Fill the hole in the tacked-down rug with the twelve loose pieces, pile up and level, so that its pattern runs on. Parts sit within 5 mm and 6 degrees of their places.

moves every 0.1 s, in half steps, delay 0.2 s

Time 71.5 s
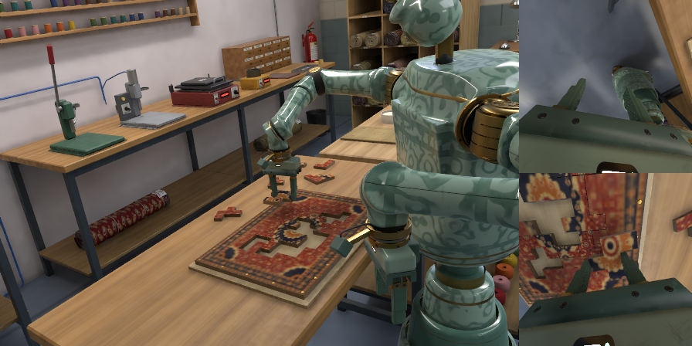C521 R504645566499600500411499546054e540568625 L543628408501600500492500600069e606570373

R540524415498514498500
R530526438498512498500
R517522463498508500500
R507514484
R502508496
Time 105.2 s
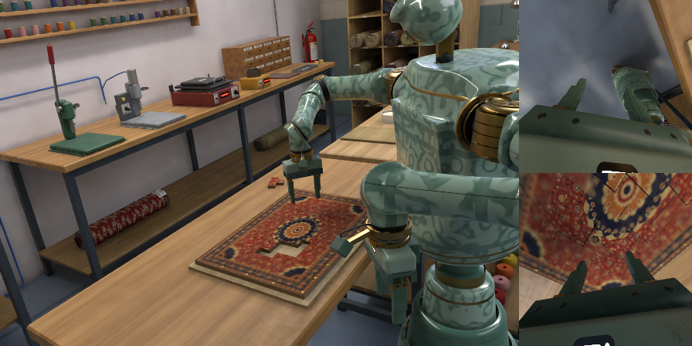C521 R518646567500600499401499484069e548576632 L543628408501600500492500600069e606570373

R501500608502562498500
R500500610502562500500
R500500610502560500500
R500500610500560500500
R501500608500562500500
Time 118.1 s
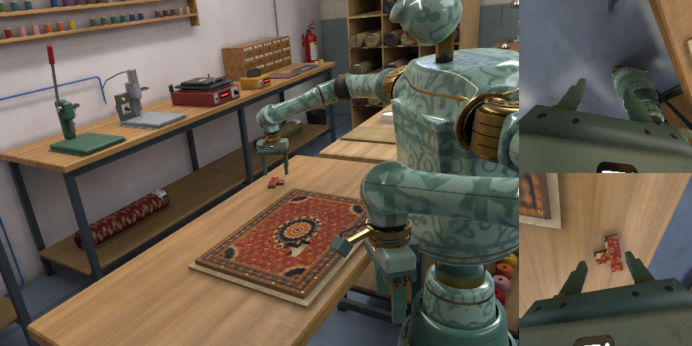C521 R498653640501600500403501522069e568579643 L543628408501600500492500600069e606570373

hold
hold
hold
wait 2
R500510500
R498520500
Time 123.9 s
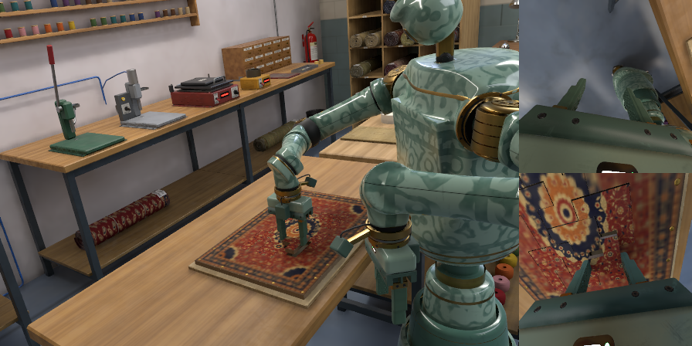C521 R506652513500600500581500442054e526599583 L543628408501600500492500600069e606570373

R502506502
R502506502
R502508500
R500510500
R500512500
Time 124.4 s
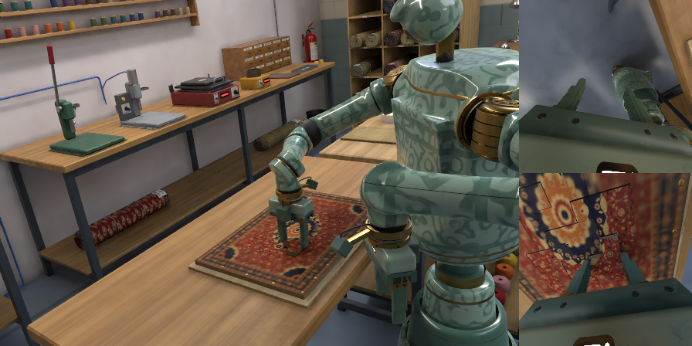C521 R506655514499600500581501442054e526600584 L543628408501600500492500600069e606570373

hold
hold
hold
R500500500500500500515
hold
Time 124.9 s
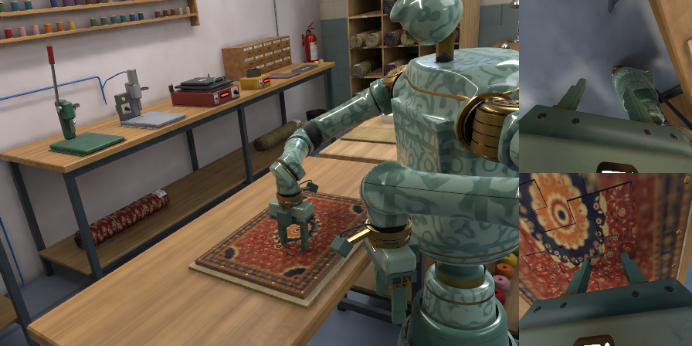C521 R506657514499600500581501442054e527602583 L543628408501600500492500600069e606570373

hold
hold
R502496500
R502488502
R502476504
R503456514500504500500
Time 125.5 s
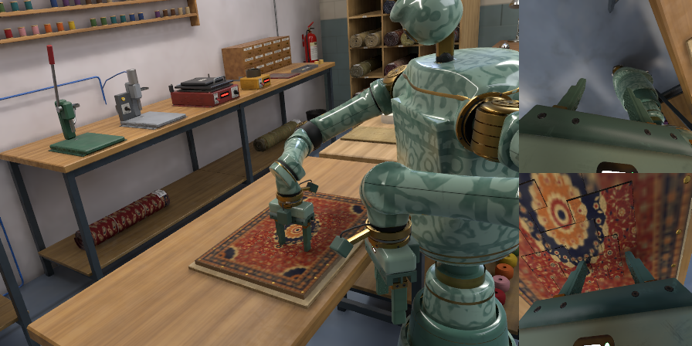C521 R506656514499600500581501442069e527602583 L543628408501600500492500600069e606570373

R506438528500510500500
R513426549500518500500
R515422567500524498500
R519422579500528498500
R520428584500528498500
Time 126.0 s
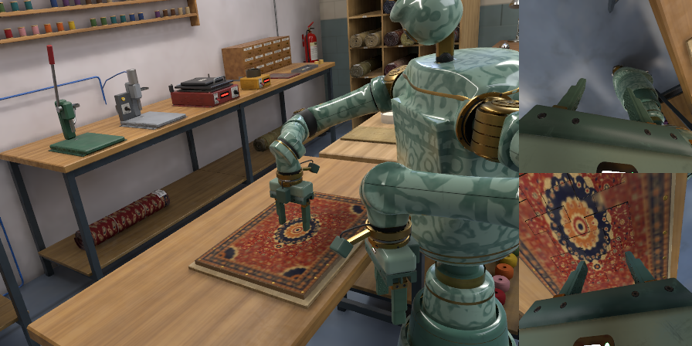C521 R508642521499600500576501435069e525593590 L543628408501600500492500600069e606570373

R520442586500528498500
R520458586502530498500
R520476586502530498500
R522490586500530498500
R522498586500530498500
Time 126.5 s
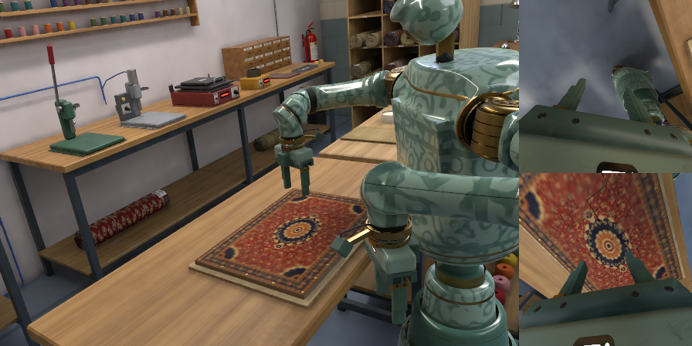C521 R512627543499600500557500418069e530579611 L543628408501600500492500600069e606570373

R522500586502530498500
R520500584502528498500
R520500584500528500500
R520500586500528500500
R520500586502530500500
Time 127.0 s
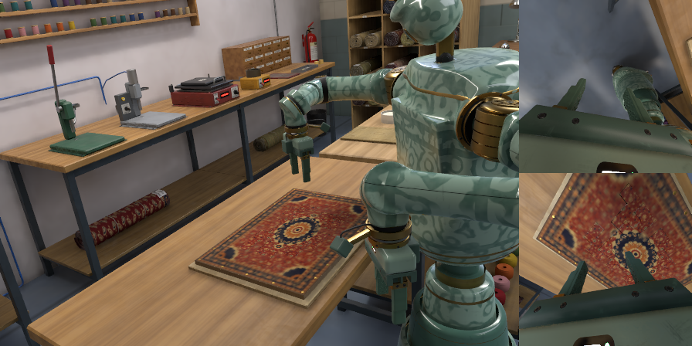C521 R517627565500600500533500406069e545576630 L543628408501600500492500600069e606570373

R520500584502530498500
R520500584500528498500
R520498584500528500500
R520498582502528500500
R517500573502528500500
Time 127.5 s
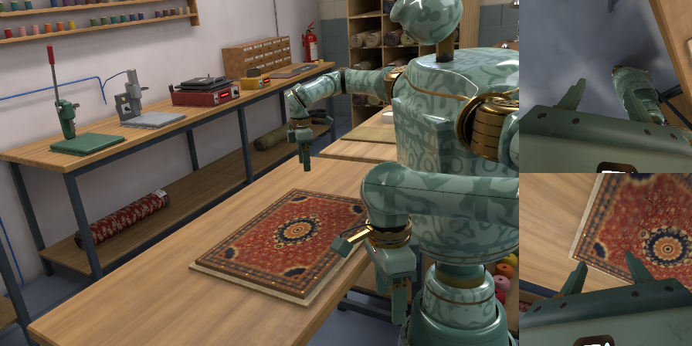C521 R522627587500600499508499400069e565573643 L543628408501600500492500600069e606570373

R514500563500526500500
R509500543500520500500
R506498524500512498500
hold
hold
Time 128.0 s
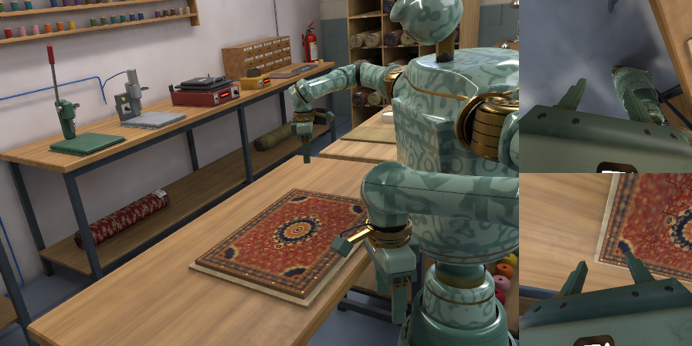C521 R526627603499600500486499401069e582570648 L543628408501600500492500600069e606570373

R500500500
hold
hold
hold
hold
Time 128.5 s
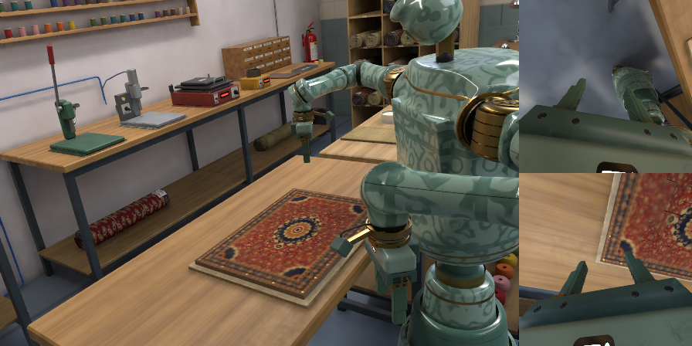C521 R526627603500600500485500401069e583570648 L543628408501600500492500600069e606570373

hold
hold
hold
hold
hold
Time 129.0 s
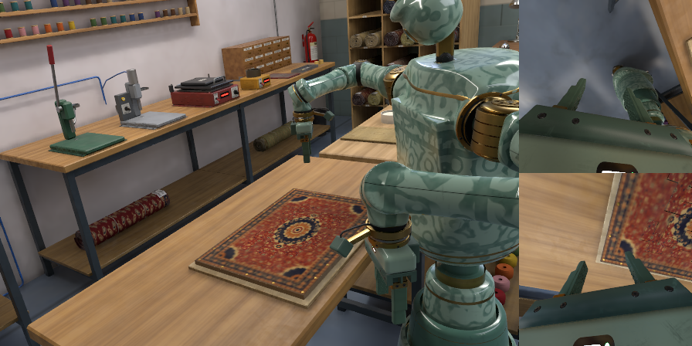C521 R526627603500600500485500401069e583570648 L543628408501600500492500600069e606570373

done
